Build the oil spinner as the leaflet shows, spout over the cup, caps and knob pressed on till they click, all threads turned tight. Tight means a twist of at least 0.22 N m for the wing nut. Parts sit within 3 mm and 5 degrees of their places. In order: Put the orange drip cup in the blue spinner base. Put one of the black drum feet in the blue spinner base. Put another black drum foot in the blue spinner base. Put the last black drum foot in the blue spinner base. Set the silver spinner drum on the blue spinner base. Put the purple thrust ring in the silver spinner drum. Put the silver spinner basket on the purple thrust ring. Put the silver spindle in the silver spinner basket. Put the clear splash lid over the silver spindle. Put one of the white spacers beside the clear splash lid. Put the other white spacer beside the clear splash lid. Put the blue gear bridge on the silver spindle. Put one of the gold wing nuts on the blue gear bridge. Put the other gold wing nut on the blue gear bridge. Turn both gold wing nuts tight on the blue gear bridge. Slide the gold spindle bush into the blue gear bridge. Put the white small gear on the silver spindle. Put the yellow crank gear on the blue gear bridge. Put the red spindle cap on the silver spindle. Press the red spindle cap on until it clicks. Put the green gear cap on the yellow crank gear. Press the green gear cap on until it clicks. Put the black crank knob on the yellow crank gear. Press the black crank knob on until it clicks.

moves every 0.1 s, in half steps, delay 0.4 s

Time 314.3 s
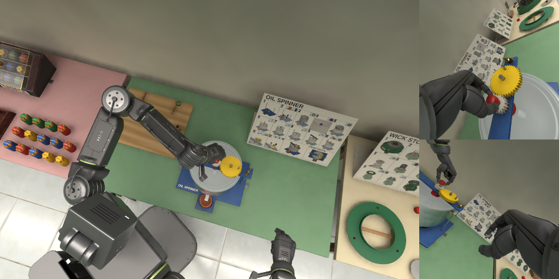C569 R565725249509594533525466591015t512520604i513559606m505537562r492534555l482533550e529720150 L517745320502600501412502453009t513476604i513446605m505462554r491465548l482466544e434689352

L498496501t500501500i500501500
Li500499500
L497492499t500502500i500498500
L496484500t500502500i500497500
L496472500t500503500i500497500
L502466504t500505500i500495500m500501503r500500502l500500501
L508466507i500495500m500500505r500500503l500500503
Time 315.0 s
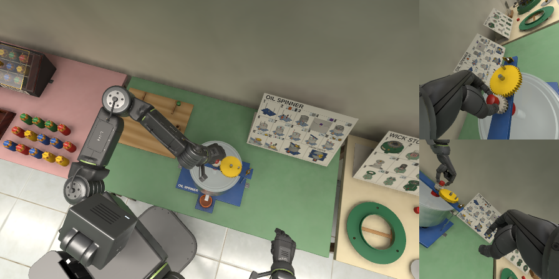C569 R565725249509594533525466591015t512520604i513559606m505537562r492534555l482533550e529720150 L518745320502600501412502453011t512477604i513445605m505462554r491465548l482466544e434689352

L522478515m500500505r500501503e510490492
L529490520m500500505r500500502l500500503
L526504518r500500502
L513512511r500500502
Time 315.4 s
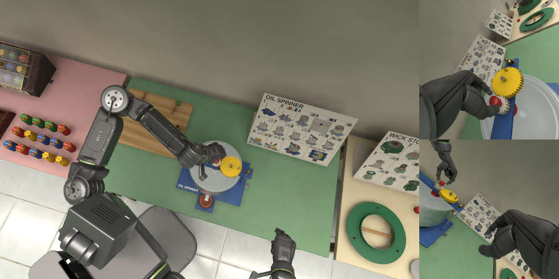C569 R565725249509594533525466591015t512520604i513559606m505537562r492534555l482533550e529720150 L518742320502600501412503453016t512480604i513441605m505463555r491465549l481466544e433688352

L503518505l501500501
L498520501r500500502
L497520499
L497524499l500501501
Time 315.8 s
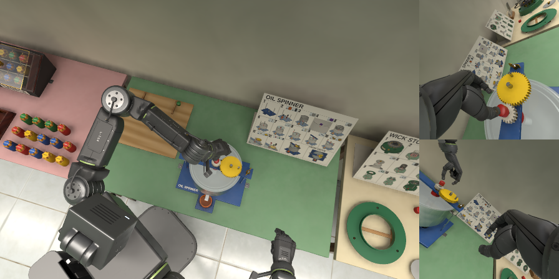C569 R565725249509594533525466591015t512520604i513559606m505537562r492534555l482533550e529720150 L522740323502600501412502453020t512483604i513438605m505463561r492465552l481466548e435687351

Lt500502501
Lt500503501r500501501
L497510504t500504502
L497498504t500505502
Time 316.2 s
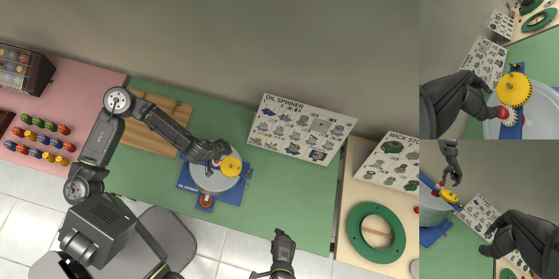C569 R564725249509594533525466590015t512520604i513559606m505537562r492534555l482533550e529720150 L522742323503600501412503453018t513481604i513438605m505463562r492466554l482466549e436688351

L497486504
L496478502t500505501
L496478500
Lt500499499
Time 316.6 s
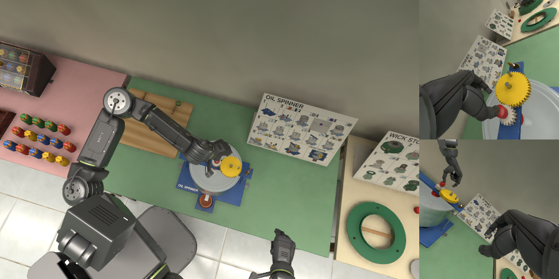C569 R564725249509594533525466590015t512520604i513559606m505537562r492534555l482533550e530720150 L522742323502600500412502453018t513481604i513438605m505463562r492466555l482467550e436688351

L495490498t500498499
hold
Lt500499500
hold
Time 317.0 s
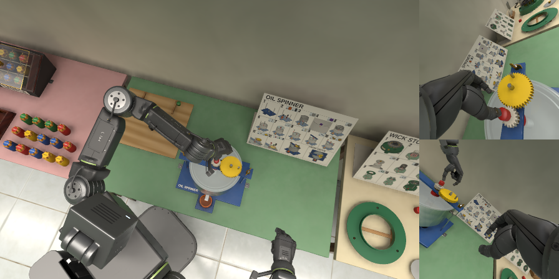C569 R565725250509594533525466591015t512520604i513559606m505537562r492534555l482533550e530720150 L523740324502600500412502453023t512486605i513438605m505463562r492467556l482467550e435687351

L497488499t500501500i500498500
L497470499500498500500e498480492
L494462506500494500500
L488470516500490500500t500501500
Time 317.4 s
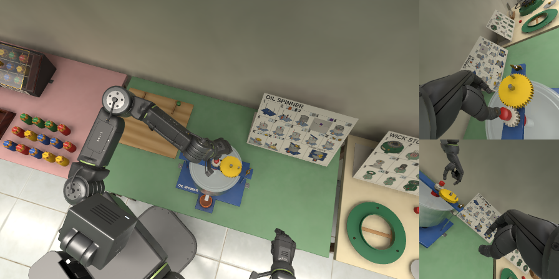C569 R565725249509594533525466591015t512520604i513559606m505537562r492534555l482533550e530720150 L523739324502600501412502453021t513484605i513438605m505463562r492467556l482467550e435687351

L476492536500486500500
L462522560500484500500
L451546581500480500500
L442562598500478500500
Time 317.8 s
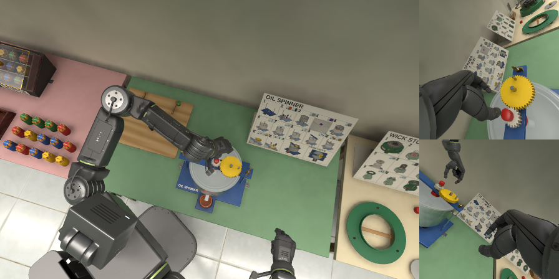C569 R565725249509594533525466591015t512520604i513559606m505537562r492534555l482533550e530720150 L522735324502600501412502452023t512485605i513436605m505463562r492467556l482467550e434684350

L437568605500476500500e435542531
L433572607500474500500e433542528
L432572608500474500500e433540523
L433574610498474501500e435542519
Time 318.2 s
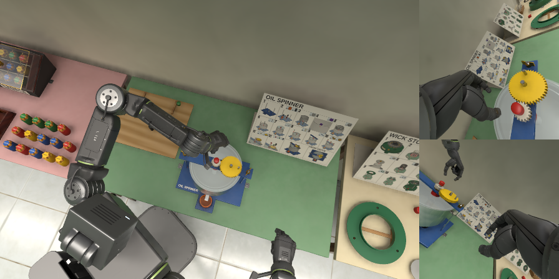C569 R565725249509594533525466591015t512520604i513559606m505537562r492534555l482533550e530720150 L517738333502600501417502444024t512485605i513436605m505463562r492467556l482467550e427688354

L433572610498474501500e438542516
L433574612501474502500e443542513
L435572611501474502500e448542510
L434574609501474502500e454540507
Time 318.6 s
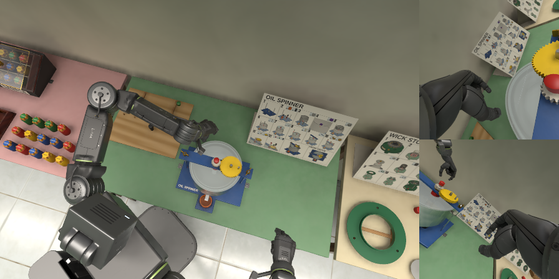C569 R565725249509594533525466591015t512520604i513559606m505537562r492534555l482533550e529720150 L507749351502600501426502433024t512485605i513436605m505463562r492467556l482467550e416694359

L434572609500474500500e457540505
L433572610500474500500e461536503
L433572610500474500500e474536503
L433572610501474502500e480532502
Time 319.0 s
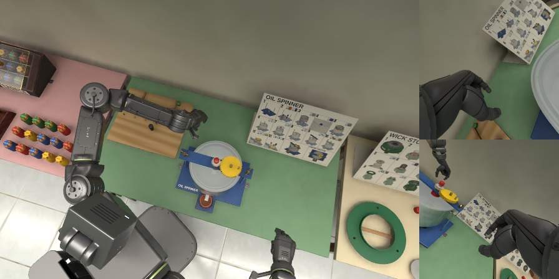C569 R564725249509594533525466591015t512520604i513559606m505537562r492534555l482533550e529720150 L498761368501600500436501423024t512485605i513436605m505463562r492467556l482467550e407701361

L434572609501474502500
L434572609501474502500
L434572609500474500500
L434572609500474500500
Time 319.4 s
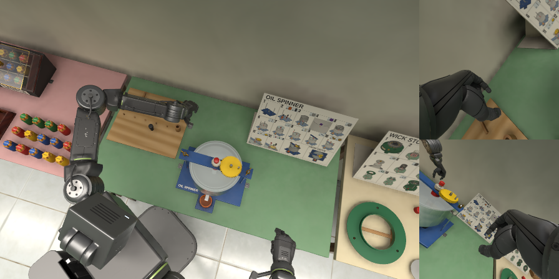C569 R564725249509594533525466591015t512520604i513559606m505537562r492534555l482533550e529720150 L489771384501600500446501416024t512485605i513436605m505463562r492467556l482467550e402705361

L440570599502476499500
L450566584502478499500e526532502
L464562559503482501500
L480558534
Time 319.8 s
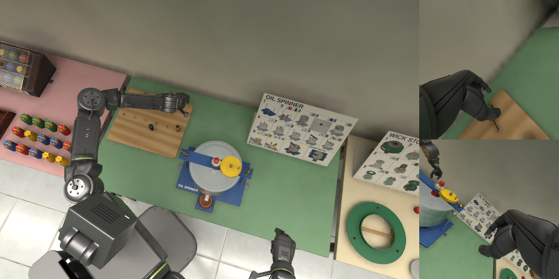C569 R564725249509594533525466591015t512520604i513559606m505537562r492534555l482533550e530721150 L478785404500600500460500408024t512485605i513436605m505463562r492467556l482467550e401713361

L492548514500492500500
hold
hold
L499502498
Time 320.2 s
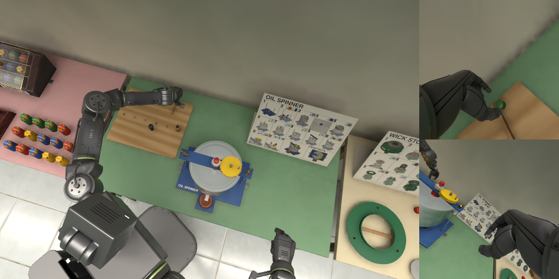C569 R564725250509594533525466591015t512520604i513559606m505537562r492534555l482533550e530721150 L470795417500600500471500404024t512485605i513436605m505463562r492467556l482467550e404718361

hold
hold
hold
hold
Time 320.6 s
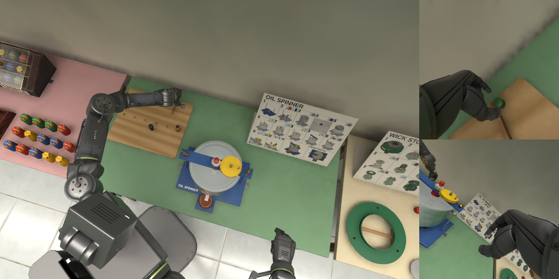C569 R564725249509594533525466591015t512520604i513559606m505537562r492534555l482533550e529721150 L470800418500600500473500404024t512485605i513436605m505463562r492467556l482467550e406720361

L501498497
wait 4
L496516497t500494500i499505500
L496530497
L496536497501500502500i500505500
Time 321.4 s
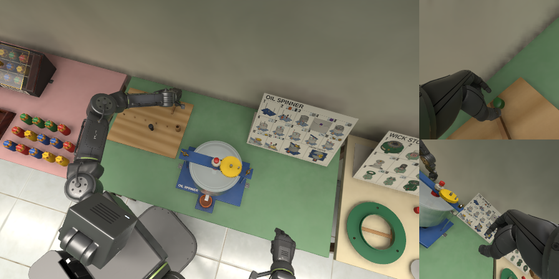C569 R564725249509594533525466591015t512520604i513559606m505537562r492534555l482533550e530721150 L470800418500600500473500404024t512485605i513436605m505463562r492467556l482467550e406720361

L499530498t500495500i500506500
L499518498t500496500i500506500
Lt500496500i500506500
Lt500496500i501506500
Lt500498499i500503499
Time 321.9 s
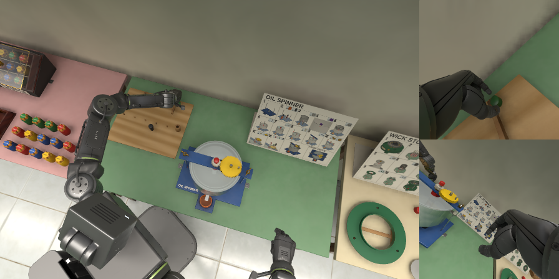C569 R564725249509594533525466591015t512520604i513559606m505537562r492534555l482533550e530721150 L470805418500600500473500404016t513480605i512440605m505463562r492467556l482467550e408722361

Lt500493498i501508498m500500499r500500499
Lt501488496i502512496m500500497r500500497l501500498
L497500499t501486496i502513496
Li502513496m500500497
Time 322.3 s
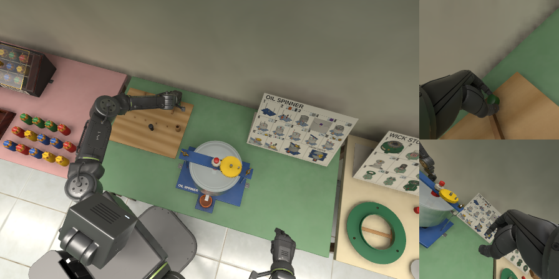C569 R564725249509594533525466591015t512520604i513559606m505537562r492534555l482533550e530721150 L470806418499600500473500404010t513477605i513445606m505463562r492467556l482467550e408723361

L497488499m500500497r500500498l501500498
L499466498r500500498
L500436496500504500500m500500497r500500498l500500498
L502408492500510500500e467452502
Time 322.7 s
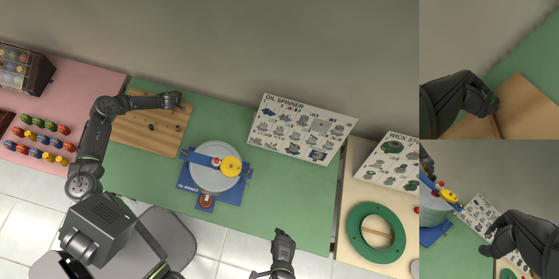C569 R564725249509594533525466591015t512520604i513559606m505537562r492534555l482533550e530721150 L470806418499600500473500404008t513475604i513447605m505463559r492467553l482467548e408723361

L512398473500514500500m500500498r500500498l500500498e464446501
L530404447500518500500t502487496m500500498r500500498e470450500
L547416419499518498500e481458499
L560428401499520498500e497460499
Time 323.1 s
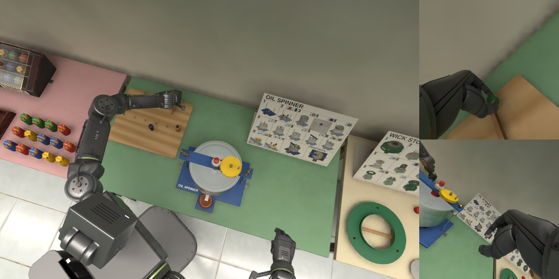C569 R564725249509594533525466591015t512520604i513559606m505537562r492534555l482533550e529721150 L470801417499600500472500404008t513476604i513447605m505463556r492467551l482467546e405719361

L566432391500520500500m500499499r500499499l500499499e509466500
L570436386500520500500e518466499
L571436384500520500500
L571436384500520500500
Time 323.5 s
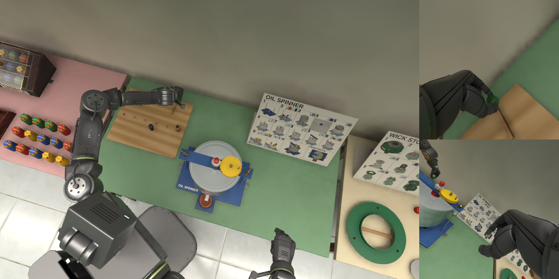C569 R564725249509594533525466591015t512520604i513559606m505537562r492534555l482533550e529720150 L473788411500600500465500406008t513475604i513447605m506463554r492467549l482467544e401713361

L571436384498520501500r500499499l500499499
L571436384497520499500
L571438384497522499500e554466495
L571438384499522498500e560462492
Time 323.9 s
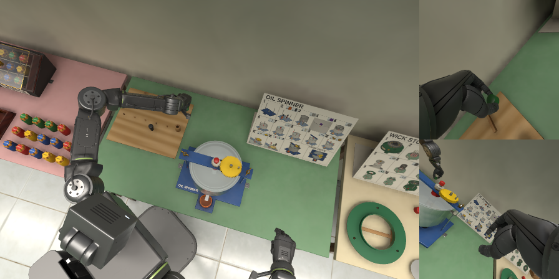C569 R564725249509594533525466591015t512520604i513559606m505537562r492534555l482533550e530721150 L486776392500600501454501411008t513475604i513447605m506462553r492466548l482466544e404707361

L569438385500522500500i502513496r499499499
L569436385500520500500
L569436385500520500500
L569436385500520500500e578462476
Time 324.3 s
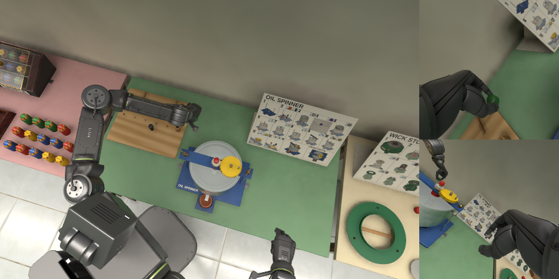C569 R564725249509594533525466591015t512520604i513559606m505537562r492534555l482533550e529720150 L497766373500600500444500417008t513475604i513447605m506462553r492465547l482465543e411702360

L569438385500520500500e582448466
L567438386497520499500e582438458
L566438384497520499500e581438451
L566438384497520499500e578436443
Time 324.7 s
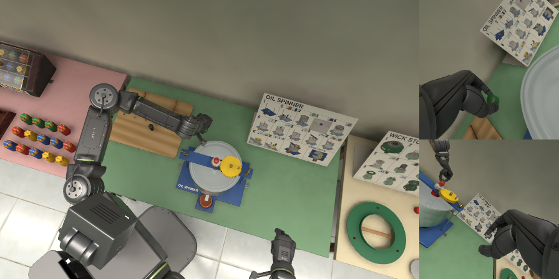C569 R564725249509594533525466591015t512520604i513559606m505537562r492534555l482533550e529720150 L508756355500600501435500424008t513475604i513447605m506462553r491464547l482465543e423696358

L567438388500520500500e577440437
L563440395500520500500e571450438
L553454409500518500500e561468448
L539476430499514498500e546486463
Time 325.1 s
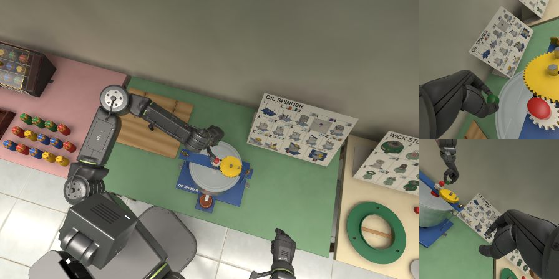C569 R565725249509594533525466591015t512520604i513559606m505537562r492534555l482533550e529720150 L518747339500600500428500430008t513475604i513447605m506462553r491464547l482465543e432688353

L523502455499510498500
L511526478499508498500
L502534492
L499526498
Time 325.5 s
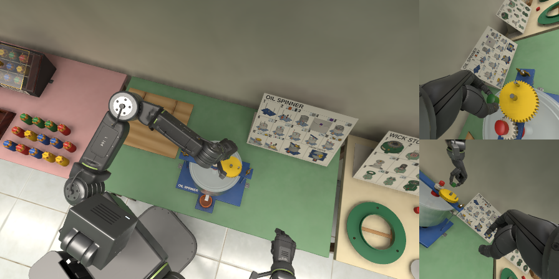C569 R565725249509594533525466591015t512520604i513559606m505537562r492534555l482533550e530720150 L530738320499600500420500439008t513475604i513447605m506462553r491464547l482465543e446679342

L497514499
Lt500488497r500499500
hold
hold
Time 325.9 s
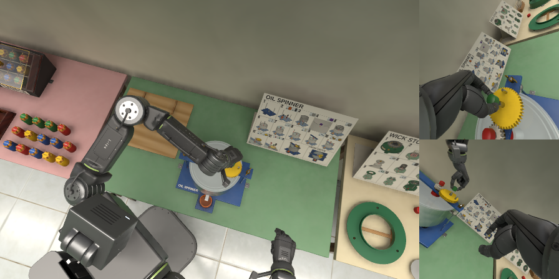C569 R565725249509594533525466591015t512520604i513559606m505537562r492534555l482533550e530720150 L532741316500600500418500443008t513475604i513447605m506462553r491464547l482465543e448681341

hold
hold
L496498500
L494498501
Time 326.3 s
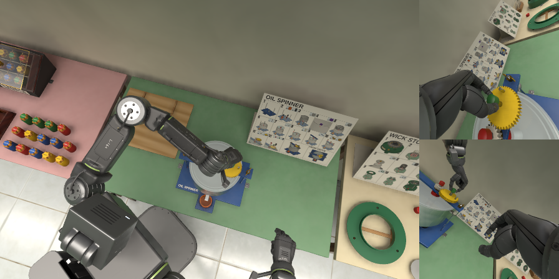C569 R565725249509594533525466591015t512520604i513559606m505537562r492534555l482533550e530720150 L532742316500600500418500443009t513476604i513447605m506462553r491464547l482465543e448682341

hold
hold
hold
hold
L498502501502500499500
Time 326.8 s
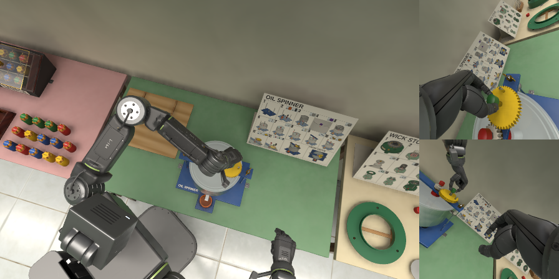C569 R565725249509594533525466591015t512520604i513559606m505537562r492534555l482533550e530720150 L532742316500600500418500443009t512476604i513447605m506462553r491464547l482465543e448682341

L500508500
L500514500
L498516501
L498518501
L497518499
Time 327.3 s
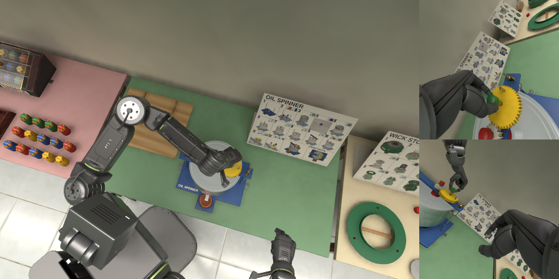C569 R565725249509594533525466591015t512520604i513559606m505537562r492534555l482533550e530720150 L532743316500600501418501443009t512476604i513447605m506462553r491464547l482465543e448682341

L497514499
Lt502487496
L496502500502500499500
hold
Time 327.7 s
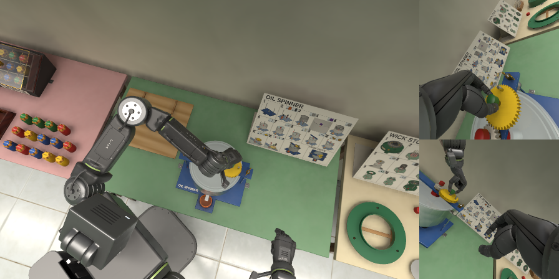C569 R565725249509594533525466591015t512520604i513559606m505537562r492534555l482533550e530720150 L532746316500600501418501443009t512476604i513447605m506462553r491464547l482465543e449683341

hold
hold
Lt500494498i501507498
L498496501t499500500i500501500
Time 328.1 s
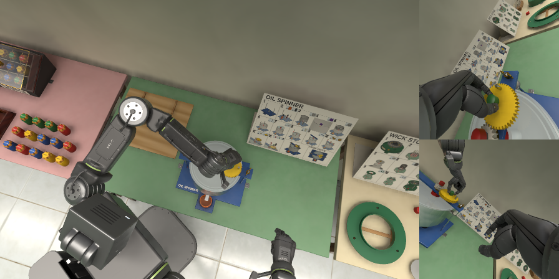C569 R565725249509594533525466591015t512520604i513559606m505537562r492534555l482533550e530720150 L532747316501600501418501443008t513475604i513447605m506462553r491464547l482465543e449684341

Lt500501500i500499500
L497492499t500501500i500498500
L497484499t500501500i500498500
L497472499t500502500i500497500
L502466504t500506500i500493500m500502503r500501503l500501503
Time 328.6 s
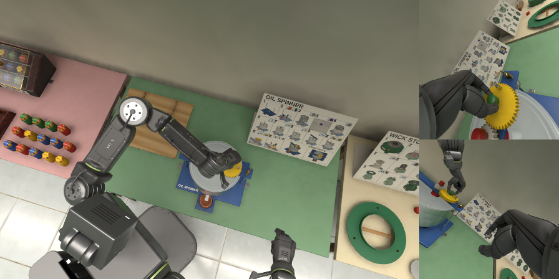C569 R565725249509594533525466591015t512520604i513559606m505537562r492534555l482533550e530720150 L532747316501600502418501443010t513477604i513447606m506462553r491464547l482465543e449684341

L507468508m500500505e499486494
L517480518t500504500m500500505r500502506l501502505e507494492
L527492524m500500505r500500503l500500503
L523504522m500501504r500499503
